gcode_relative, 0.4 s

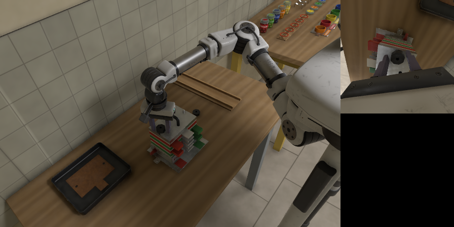R 606 273 160, 0 0 -100, 77 64 0, 46. Base. Camera 53 582 856, 60 -39 -70, -60 -80 -7

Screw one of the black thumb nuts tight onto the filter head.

G91 G1 X0.4 Y-0.1 Z-0.3 A0.0 B0.1 C48.3 S46.4
